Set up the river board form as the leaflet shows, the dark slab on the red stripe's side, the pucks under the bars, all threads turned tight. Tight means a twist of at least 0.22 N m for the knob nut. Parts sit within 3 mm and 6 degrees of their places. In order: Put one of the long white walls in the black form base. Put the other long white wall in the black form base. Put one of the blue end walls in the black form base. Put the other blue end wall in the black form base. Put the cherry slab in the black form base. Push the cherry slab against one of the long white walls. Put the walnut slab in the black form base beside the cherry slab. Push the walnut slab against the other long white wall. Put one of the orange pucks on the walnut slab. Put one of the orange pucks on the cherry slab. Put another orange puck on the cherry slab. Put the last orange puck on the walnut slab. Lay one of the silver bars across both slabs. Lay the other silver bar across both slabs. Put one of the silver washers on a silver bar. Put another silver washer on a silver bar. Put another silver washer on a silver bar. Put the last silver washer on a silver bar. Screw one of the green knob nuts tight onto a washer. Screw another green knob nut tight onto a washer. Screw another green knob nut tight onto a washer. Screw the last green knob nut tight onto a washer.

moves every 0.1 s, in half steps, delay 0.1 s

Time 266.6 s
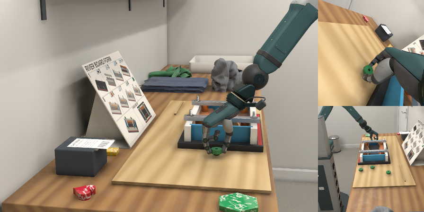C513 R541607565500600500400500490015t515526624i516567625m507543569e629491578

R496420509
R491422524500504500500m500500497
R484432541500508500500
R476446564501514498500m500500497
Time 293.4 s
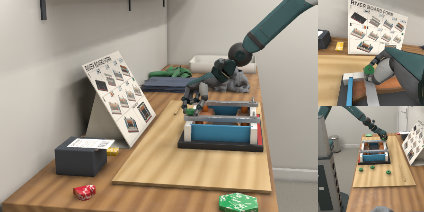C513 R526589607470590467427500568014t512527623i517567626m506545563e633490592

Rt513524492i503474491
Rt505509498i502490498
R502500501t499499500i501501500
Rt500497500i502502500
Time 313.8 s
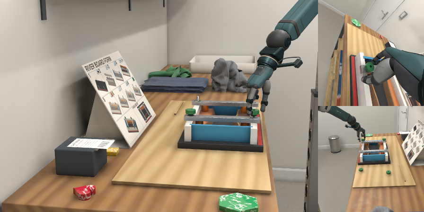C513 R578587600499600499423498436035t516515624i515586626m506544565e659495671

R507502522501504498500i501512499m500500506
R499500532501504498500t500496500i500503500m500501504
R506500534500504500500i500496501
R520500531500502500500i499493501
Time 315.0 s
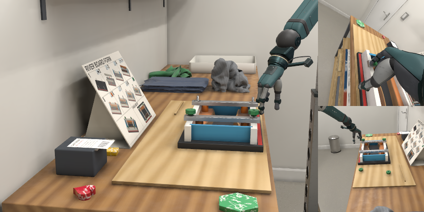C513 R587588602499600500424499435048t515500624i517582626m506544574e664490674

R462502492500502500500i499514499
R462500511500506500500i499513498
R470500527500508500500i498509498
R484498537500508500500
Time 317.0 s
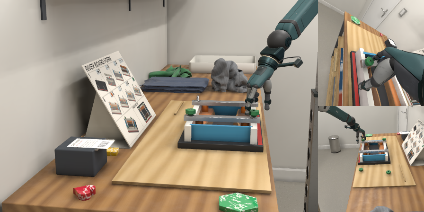C513 R579588605500600500421500438057t515500624i516601624m506544574e660493673

R529500520500500500500i499494501
R536500505500498500500i500492501
R535500488500494500500i502491502
R528500472500492500500i504493501
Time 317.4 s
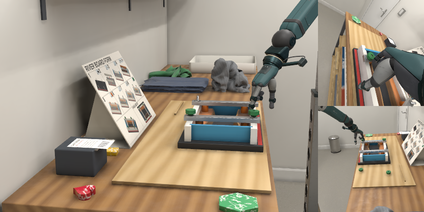C513 R585588609499600499421499439054t515500624i511595624m506544574e664489676

R513502460503492499500i504498501
R499502457503494499500i504503500
R482502463500496500500i503507500
R472500472i501510499
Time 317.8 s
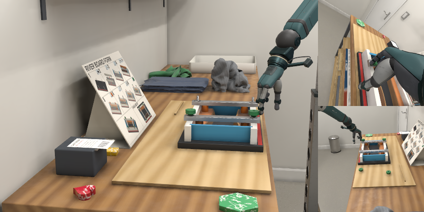C513 R587588603500600500424500435048t515500624i517583626m506544574e664490674

R476500484i499513499
Ri499511499
Ri499508499
R497500501i498504499
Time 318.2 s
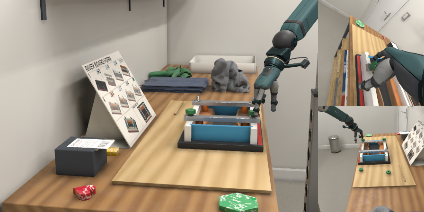C513 R583588600500600500424500435055t515500624i518596625m506544574e662493672

Ri498499500
R500500500i498496500
R493500502500502500500i499495501
R479500509500504500500
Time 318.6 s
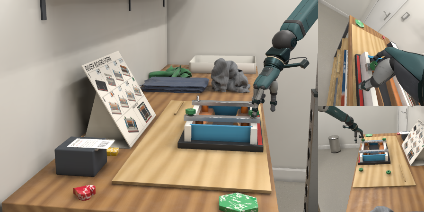C513 R583588600499600500424500435055t515500624i516597625m506544574e661493672

R475500520500506500500i499496501
R482498531500508500500i499495500
R496498537i498494500
R512500537500504500500
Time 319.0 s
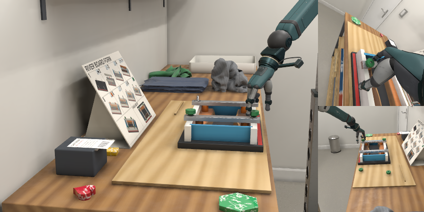C513 R579588604500600500421500438055t515500624i516598625m506544574e660493672

R525500529i499491501
R535498515500498500500i501491502
R537500497500494500500i502492502
R531500480500492500500i503495501
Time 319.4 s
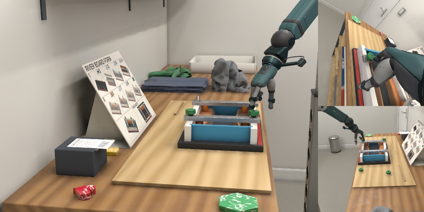C513 R584588609500600499421499439052t515500624i513591625m506544574e663490676

R521500467500492500500
R511500459500492500500i502502500
R493500461i501505500
R473502470i500506500
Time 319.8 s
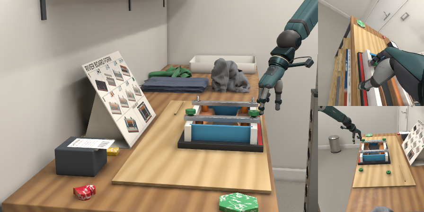C513 R588588602499600500424499435050t515500624i516587626m506544574e665490674

R462500488500502500500i499506499
R463500507500506500500i499505499
R470500523500508500500
R478498534500508500500i498502499
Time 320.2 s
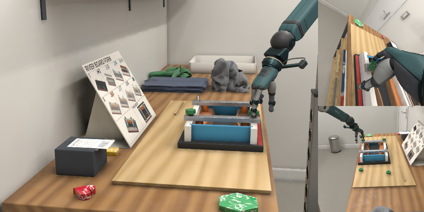C513 R581588600500600500423500436054t515500624i517595625m506544574e661493671

R495500541500506500500i497499500
R513500539500504500500i497496500
R525500531i499494501
R534500517500498500500i501493501
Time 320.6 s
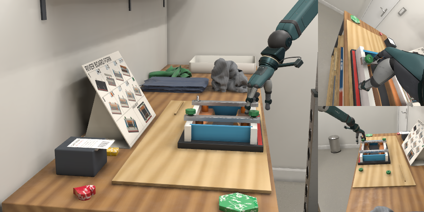C513 R580588608500600500421500439056t515500624i513599624m506544574e661492674

R540500501500496500500i502493502
R542500484500492500500i503493502
R530500466500490500500i504497501
R509500454500492500500i502501500
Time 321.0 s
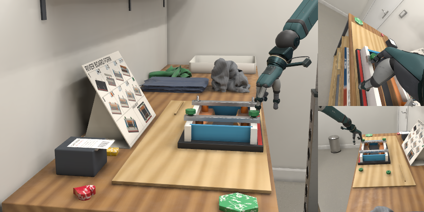C513 R588588607499600499423499436052t515500624i514590626m506544574e665489676

R486500458i501503500
R468502471
R459500489500502500500i499504499
R461500507500506500500i499502499
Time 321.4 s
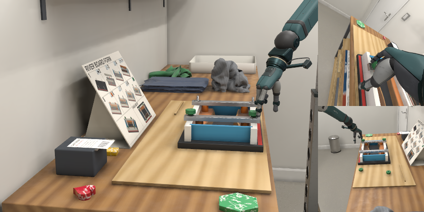C513 R584589600500600500424500435052t515500624i517592626m506544574e663492672

R470500523500508500500
R480498535500508500500i498501500
R496500539500506500500i498498500
R514500537
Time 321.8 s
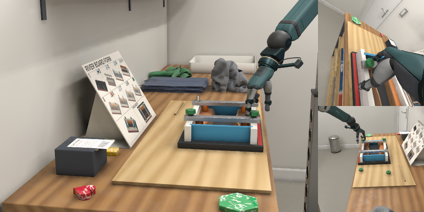C513 R579588604500600500421500438056t515500624i515598625m506544574e660493672

R527500530i499494501
R536500518i501493501
R540500501500496500500i502492502
R541500482500492500500
